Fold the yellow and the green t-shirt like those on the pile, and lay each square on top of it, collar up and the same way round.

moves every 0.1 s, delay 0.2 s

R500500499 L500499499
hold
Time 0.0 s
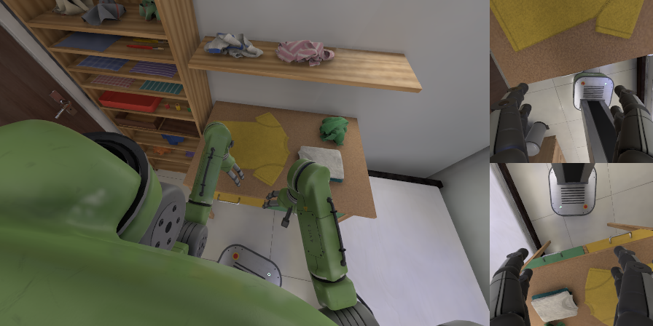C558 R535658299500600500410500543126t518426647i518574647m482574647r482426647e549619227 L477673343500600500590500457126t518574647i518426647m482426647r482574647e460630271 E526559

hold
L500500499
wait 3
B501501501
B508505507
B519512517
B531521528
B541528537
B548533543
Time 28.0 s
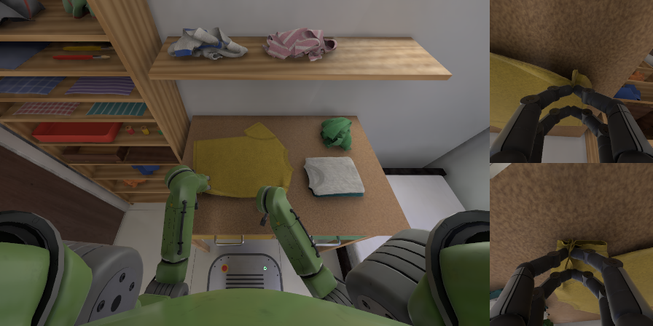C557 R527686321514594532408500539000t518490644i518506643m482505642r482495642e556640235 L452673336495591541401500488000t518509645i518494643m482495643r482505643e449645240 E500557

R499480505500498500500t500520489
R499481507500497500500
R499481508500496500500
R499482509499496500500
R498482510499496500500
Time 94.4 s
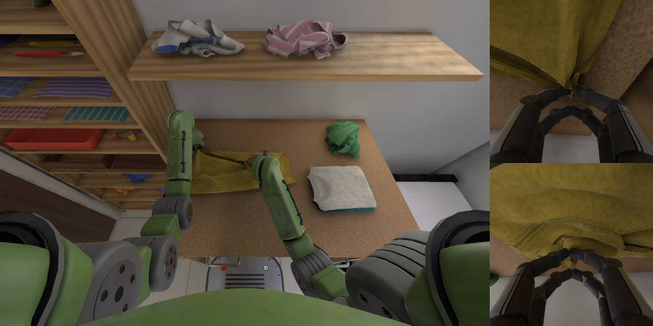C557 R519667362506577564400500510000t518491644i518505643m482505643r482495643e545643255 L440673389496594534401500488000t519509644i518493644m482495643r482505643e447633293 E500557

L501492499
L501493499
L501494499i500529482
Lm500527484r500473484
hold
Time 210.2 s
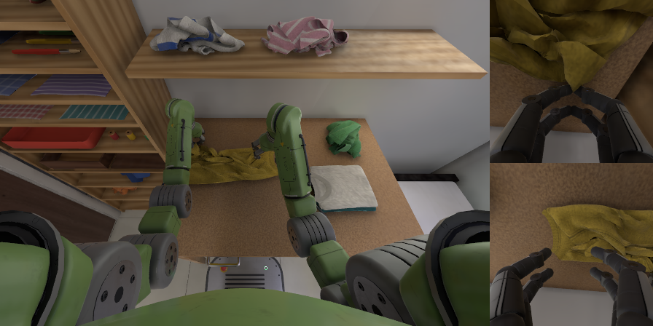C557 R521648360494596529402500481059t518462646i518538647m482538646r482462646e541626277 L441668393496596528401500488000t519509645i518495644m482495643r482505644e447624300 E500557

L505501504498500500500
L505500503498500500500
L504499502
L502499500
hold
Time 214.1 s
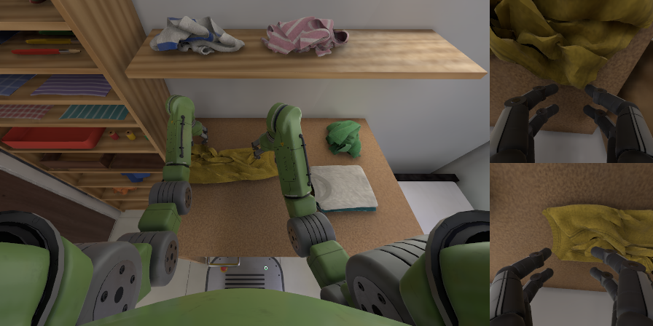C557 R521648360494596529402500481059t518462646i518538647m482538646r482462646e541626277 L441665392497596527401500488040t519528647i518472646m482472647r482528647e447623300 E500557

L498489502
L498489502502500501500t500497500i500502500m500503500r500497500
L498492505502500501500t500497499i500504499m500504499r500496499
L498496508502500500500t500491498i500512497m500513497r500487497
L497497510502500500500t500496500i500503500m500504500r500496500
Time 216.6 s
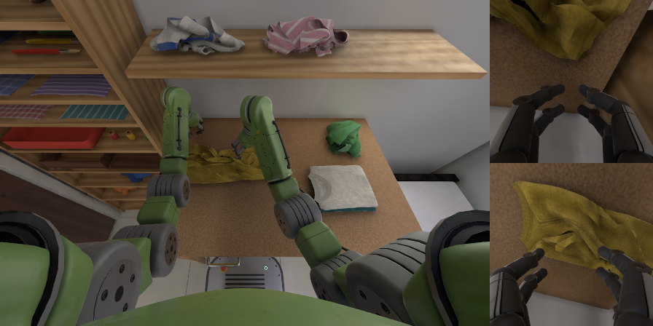C557 R500651365492598517411501454084t518450647i518550647m482550647r482450647e532620289 L438659401496594534401500488019t519518647i518482646m482482647r482518647e446620304 E500557

R480503504498492499500t500494500i500506500m500506500r500493500
R480502504498492499500t500499500i500501500m500501500r500499500
R481504504498492499500t500494500i500506500m500506500r500494500
R482506503497491498500t500499500i500501500m500502500r500499500
R483507503497490498500t500495500i500506500m500506500r500494500
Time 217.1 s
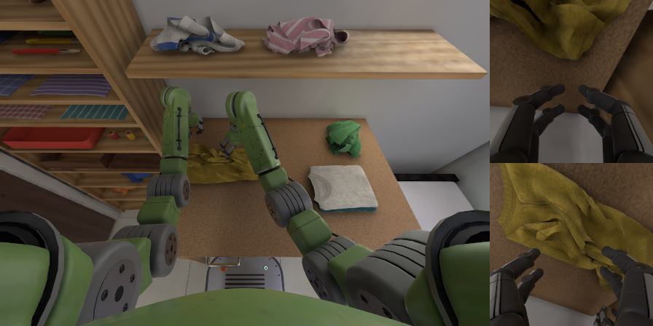C557 R489654368492599511418500442095t518444647i518555647m482555647r482445647e526616295 L438659400496594534401500488019t519518647i518482646m482482647r482518647e446620304 E500557

R482507503498490498500t500499500i500502500m500502500r500498500
R482507503498491498500t500495500i500505500m500505500r500495500
R482507503498491497500t500498500i500502500m500502500r500499500
R482507503498490498500t500496500i500504500m500504500r500496500
R482507503498490498500t500498500i500502500m500502500r500498500
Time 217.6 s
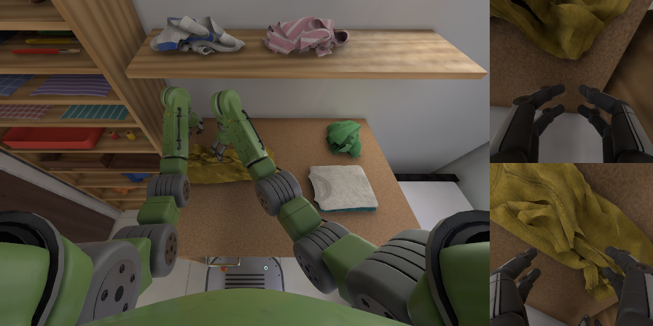C557 R478658370497600504431501427107t518439647i518561647m482561647r482439647e519611301 L439659400496594534401500488019t519518647i518482646m482482647r482518647e446620304 E500557

R483507503498491498500t500497500i500504500m500504500r500496500
R484507503498492498500t500498500
R491508501499495499500
R497508499500498500500
R501509498
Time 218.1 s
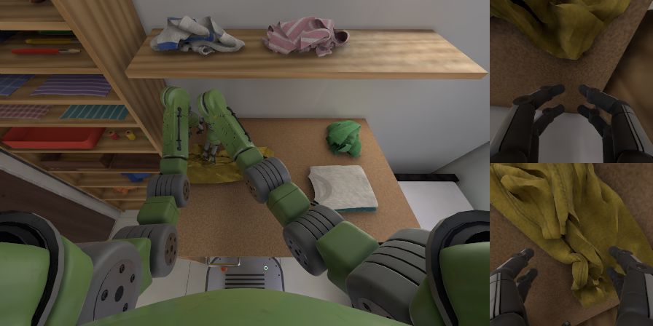C557 R471663372500600500441500419115t518435647i518566647m482566647r482435647e512605306 L439659400496594534401500488019t519518647i518482646m482482647r482518647e446620304 E500557

R501509499
R501510499500500500500
R501509499
R501509499
R501509499
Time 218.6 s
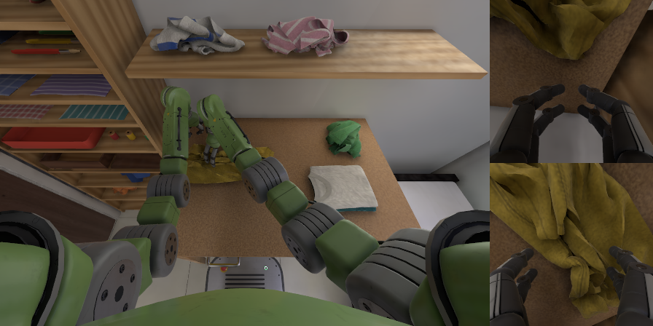C557 R471668372500600500442500419115t518435647i518566647m482566647r482435647e512607306 L439659400496594534401500488019t519518647i518482646m482482647r482518647e446620304 E500557

R501509499
R502509498
hold
hold
R501499499
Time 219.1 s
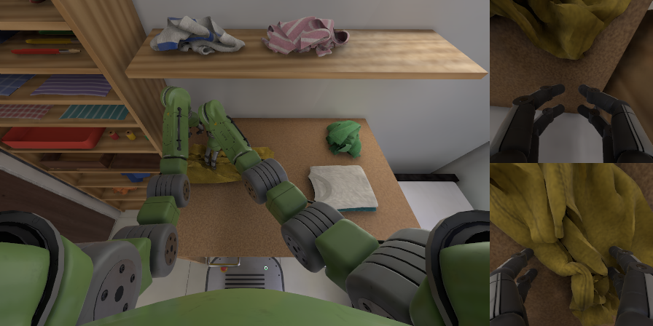C557 R471673372500600500442500419115t518435647i518566647m482566647r482435647e512608306 L439659400496594534401500488019t519518647i518482646m482482647r482518647e446620304 E500557

Rt500503500i500498500m500498500r500502500
Rt500505501i500496501m500496501r500504501
Rt500511501i500487502m500486502r500514502
Rt500516502i500478503m500478503r500522503
Rt500519500i500472501m500472501r500527501
R501500499t500521499i500468498m500468498r500530498
Rt500516498i500476496m500476496r500522496
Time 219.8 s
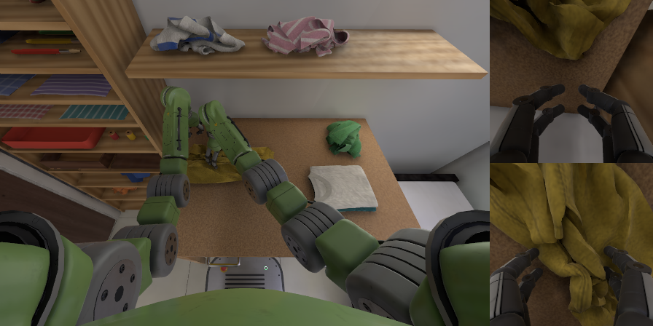C557 R471672372500600500442500419086t518449648i518551649m482551649r482452649e512608306 L439659400496594534401500488019t519518647i518482646m482482647r482518647e446620304 E500557

Rt500516496i500483494m500483494r500515494
Rt500511497i500494496m500494496r500505496
Rt500513498i500494498m500494498r500505498
Rt500507500i500499501m500499501r500500501
Rt500503501i500501502m500500502r500499502
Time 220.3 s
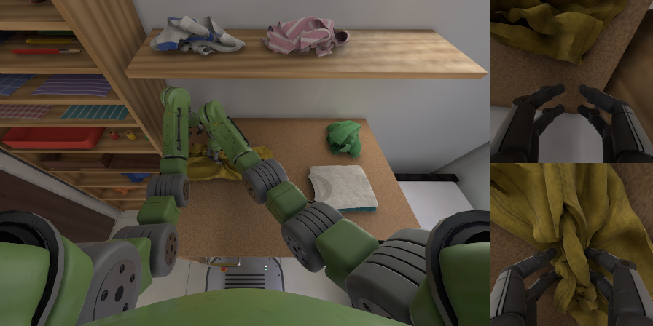C557 R471673372500600500442500419032t518474645i518522644m482522644r482479644e512608306 L439659400496594534401500488019t519518647i518482646m482482647r482518647e446620304 E500557

Rt500501501i500501501
Ri500501501r500499501
hold
Rm500501501
Rt500500501i500501501r500499501
Rt500497501i500504501m500504501r500496501
Rt500485502i500514502m500514502r500486502
Rt500473501i500526501m500526501r500474501
Rt500472500i500527500m500527500r500473500
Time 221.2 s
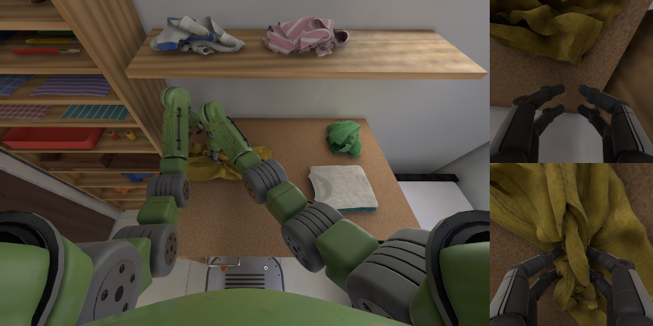C557 R471673372500600500442500419037t518474647i518527647m482527647r482473647e512608306 L439659400496594534401500488019t519518647i518482646m482482647r482518647e446620304 E500557

Rt500478498i500523498m500524498
Rt500490498i500517497m500517497
Rt500498499i500511497m500512497r500497499
Rt500502500i500505499
Rt500507501i500497501m500498501
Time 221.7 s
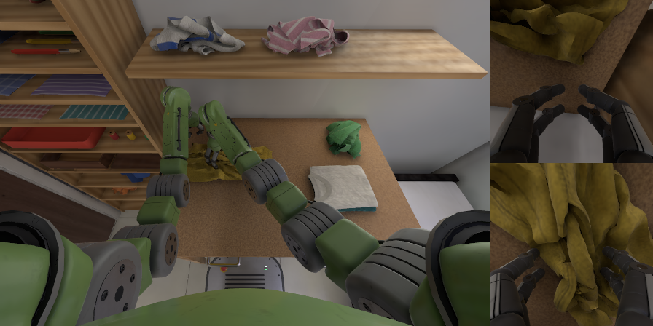C557 R471673372500600500442500419099t518445646i518560645m482560645r482447647e512608306 L439659400496594534401500488019t519518647i518482646m482482647r482518647e446620304 E500557

Rt500510500i500488502m500488502r500506500
Rt500514500i500480502m500479502r500515500
Rt500519499i500471500m500470500r500526499
Rt500518498i500472498m500472498r500526498
Rt500510498i500485498m500485498r500513498
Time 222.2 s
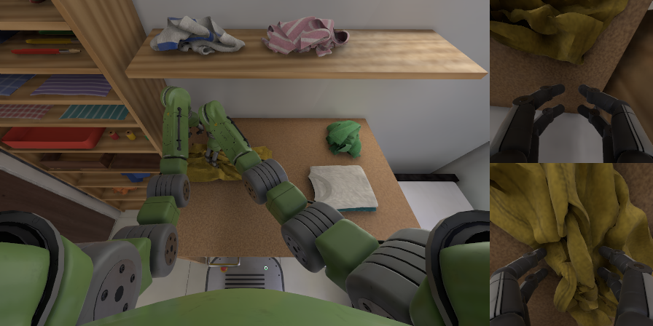C557 R471673372500600500442500419055t518465646i518536647m482536647r482466646e512608306 L439659400496594534401500488019t519518647i518482646m482482647r482518647e446620304 E500557

Rt500502499i500496499m500496499r500502499
Rt500492501i500509501m500509501r500490501
Rt500484502i500518501m500518502r500481502
Rt500483502i500519501m500520501r500481501
Ri500516500m500517500r500487500
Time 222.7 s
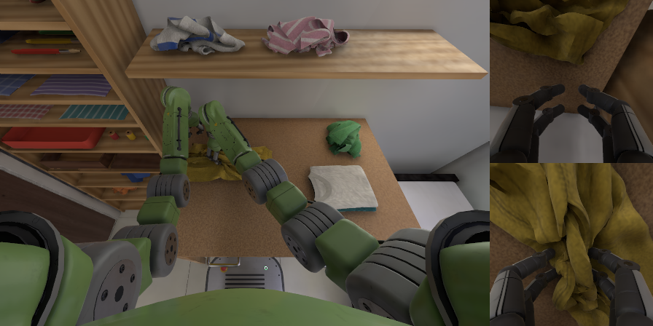C557 R471673372500600500442500419055t518463646i518534646m482534646r482465646e512608306 L439659400496594534401500488019t519518647i518482646m482482647r482518647e446620304 E500557

Ri500512500m500512500
Ri500508499m500508499
hold
Rt500503500i500496500m500497500r500502500
Rm500494500
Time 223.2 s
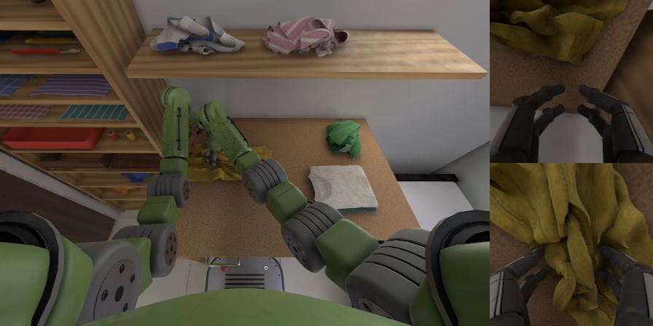C557 R471673372500600500442500419084t518452647i518552646m482553646r482452646e512608306 L439659400496594534401500488019t519518647i518482646m482482647r482518647e446620304 E500557

Ri500494501
Ri500494500m500494500r500506500
Rt500509499i500484499m500485500r500517499
Rt500517498i500474497m500475498r500526496
Rt500525495i500467493m500467493r500533492
Rt500518496i500479495m500478495r500521495
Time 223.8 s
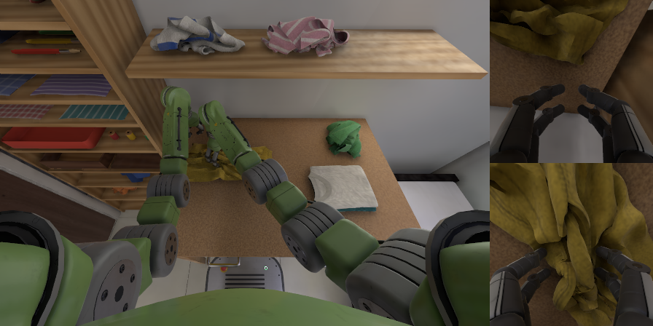C557 R471673372500600500442500419054t518464646i518534646m482535646r482469645e512608306 L439659400496594534401500488019t519518647i518482646m482482647r482518647e446620304 E500557

Rt500508499i500492498m500491498r500508499
Rt500493502i500509503m500508503r500490504
Rt500484503i500521505m500520504r500477505
Rt500483503i500523504m500522504r500475504
Ri500516502r500483502
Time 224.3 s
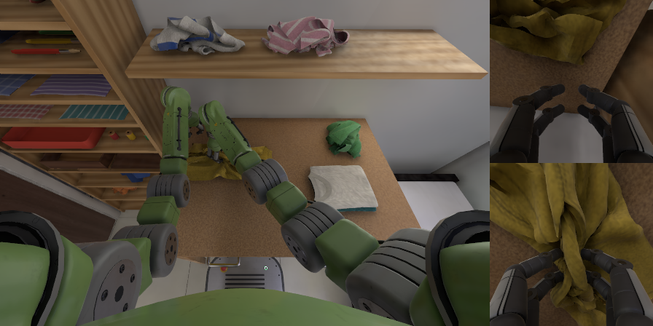C557 R471673372500600500442500419036t518472645i518524645m482524645r482478645e512608306 L439659400496594534401500488019t519518647i518482646m482482647r482518647e446620304 E500557

Rt500495501
Ri500504500m500504500
Ri500503500m500503500
Rt500503500i500497500m500496500r500504500
Rt500508499i500489499m500489499r500511499
Rt500512498i500481497m500482497r500518497
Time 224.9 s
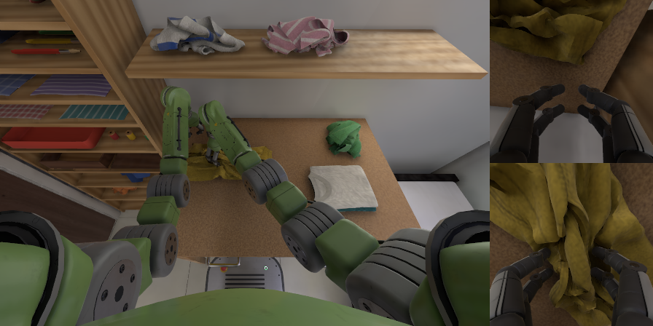C557 R471673372500600500442500419061t518462647i518539646m482539647r482462647e512608306 L439659400496594534401500488019t519518647i518482646m482482647r482518647e446620304 E500557

Rt500512498i500483497m500483497r500516497
Rt500509498
Rt500505500i500496500m500496500r500504500
Rt500501500i500500501m500500501r500500501
Rt500497501i500505502m500505502r500495502
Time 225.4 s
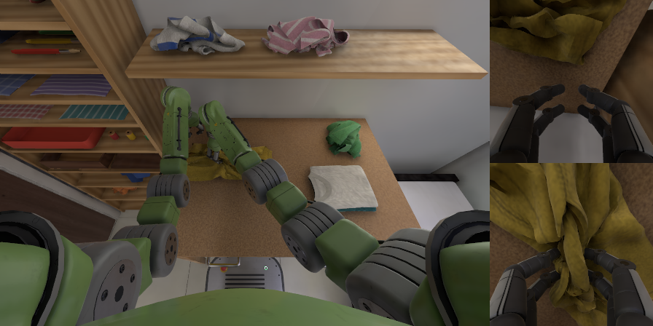C557 R471673372500600500442500419027t518477645i518520644m482520644r482480644e512609306 L439659400496594534401500488019t519518647i518482646m482482647r482518647e446620304 E500557

Rt500494501i500509502m500509502r500491502
Rt500493502i500509502m500509502r500490502
Rt500495501m500507501
Rm500505501
Rt500502500i500497500m500497500r500504500
Rt500507499i500491498m500490498r500511498
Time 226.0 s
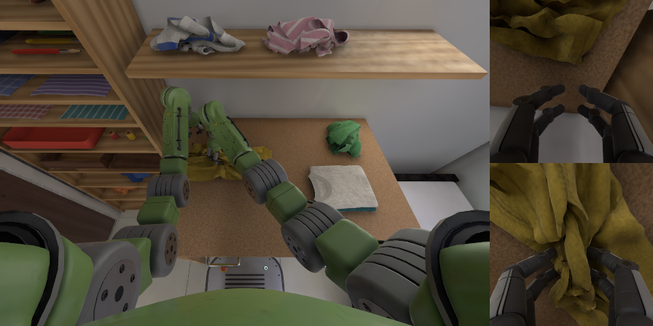C557 R471673372500600500442500419043t518470647i518529646m482529646r482470647e512608306 L439659400496594534401500488019t519518647i518482646m482482647r482518647e446620304 E500557

Rt500511498i500484496m500483496r500517496
Rt500512497i500484496m500483495r500516495
Rt500510497i500487496m500487496r500513496
Rt500505499i500495499m500494499r500505499
Rt500502501i500499501m500498501r500501501
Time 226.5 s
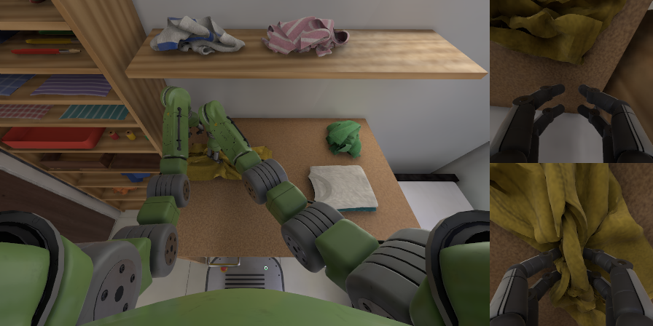C557 R471673372500600500442500419016t518482644i518514643m482514643r482486643e512609306 L439659400496594534401500488019t519518647i518482646m482482647r482518647e446620304 E500557

Rt500500501i500502502m500501502r500499502
Rt500504500i500496500m500495500r500505500
Rt500505499i500494499m500493498r500507498
Rt500510496i500487495m500486494r500514494
Rt500512496i500485494m500483493r500516493
Rt500518492i500477488m500475487r500524487
Rt500519492i500475487m500473486r500527486
